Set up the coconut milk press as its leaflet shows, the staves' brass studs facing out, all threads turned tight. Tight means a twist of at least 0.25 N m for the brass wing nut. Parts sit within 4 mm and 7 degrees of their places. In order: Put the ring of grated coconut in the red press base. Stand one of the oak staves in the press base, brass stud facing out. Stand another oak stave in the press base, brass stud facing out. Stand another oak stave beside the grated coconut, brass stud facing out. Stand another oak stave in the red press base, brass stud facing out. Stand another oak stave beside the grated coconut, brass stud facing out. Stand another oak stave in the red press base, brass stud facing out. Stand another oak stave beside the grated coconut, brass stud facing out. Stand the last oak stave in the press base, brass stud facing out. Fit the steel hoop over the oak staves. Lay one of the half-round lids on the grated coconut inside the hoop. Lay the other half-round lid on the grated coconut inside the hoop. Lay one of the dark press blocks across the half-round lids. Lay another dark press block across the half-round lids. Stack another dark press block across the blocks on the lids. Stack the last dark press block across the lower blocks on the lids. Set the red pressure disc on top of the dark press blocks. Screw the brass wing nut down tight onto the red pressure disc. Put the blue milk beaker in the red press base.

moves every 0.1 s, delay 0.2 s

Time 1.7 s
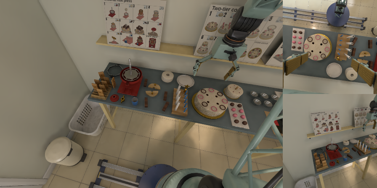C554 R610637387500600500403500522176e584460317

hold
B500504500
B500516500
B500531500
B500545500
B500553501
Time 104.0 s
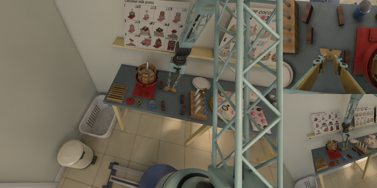C554 R566692420500600500405500531029e562503366

R500513500
R500518501
R500517501
R500511500
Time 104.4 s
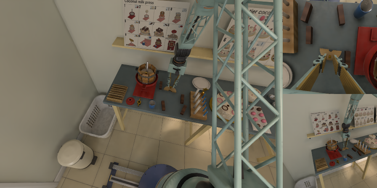C554 R566696420500600500405500531029e562506368

R500505499501500500471
hold
hold
hold
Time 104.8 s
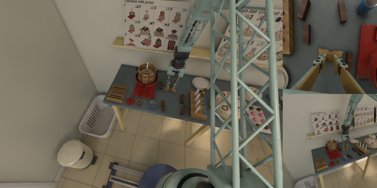C554 R566700420500600500405500531022e562508370

hold
hold
R500499501
R500492500
R499483500
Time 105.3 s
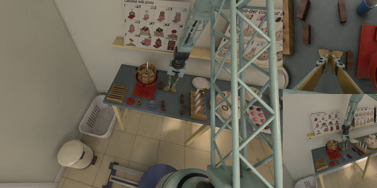C554 R566700420500600501405500531012e562508370

R495468499
R489456500501499500500
R484444501501499500500
R480439501501499499500
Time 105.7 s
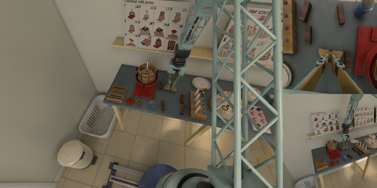C554 R564691420500600502405500531012e561499363

R478438503501499499500
R477439504501499500500
R475439505501499500500
R474440507502499500500
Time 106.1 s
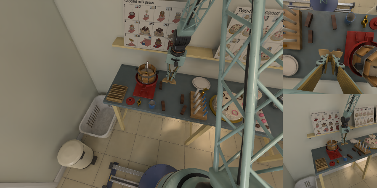C554 R556665421502600505404500529012e554481348

R472441509
R472442511501499500500
R469444515500498500500
R466447517500498500500
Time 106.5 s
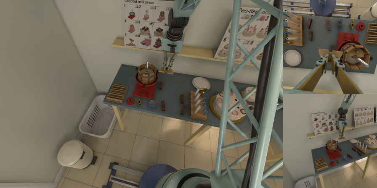C554 R545640424502600508404500528012e547469334

R463458524
R462472528498498501500
R463494532497498502500
R468515532497498502500
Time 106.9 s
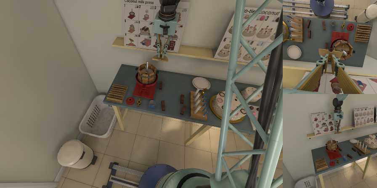C554 R531620432503600508404501526012e540467331

R474536529497498502500
R480548523498498502500
R486551515499499502500
R491546506
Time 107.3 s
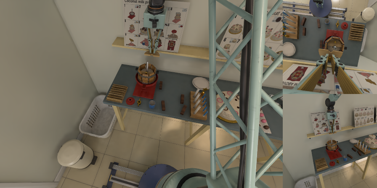C554 R519627444502600501403501523012e534481346

R494538498501500501500
R495532492
R496524490
R497516490
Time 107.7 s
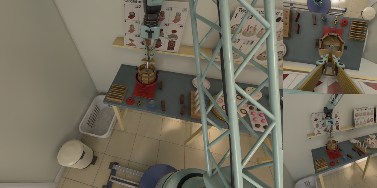C554 R515645445500600500403500523012e531489353

R499508495
R500503498
hold
hold
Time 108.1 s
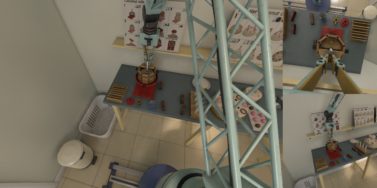C554 R514651442500600501403500523012e531490354

R500503500
R500506500
R500511500501500500500
R500515500
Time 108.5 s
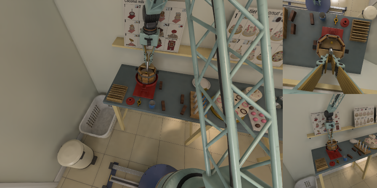C554 R514652442500600500403500523012e531490354

R500519500
R500519501
R500516500
R500511500
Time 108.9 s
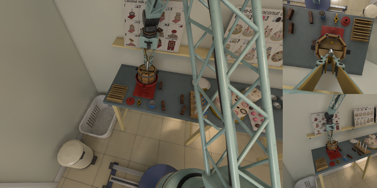C554 R514658442500600501403500523012e530494357

R500506500
R500503500500500500510
R500500499500500500508
hold
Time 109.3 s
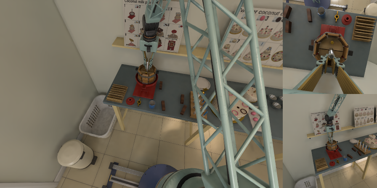C554 R514663442500600501403500523012e530496358

hold
hold
hold
R500499500
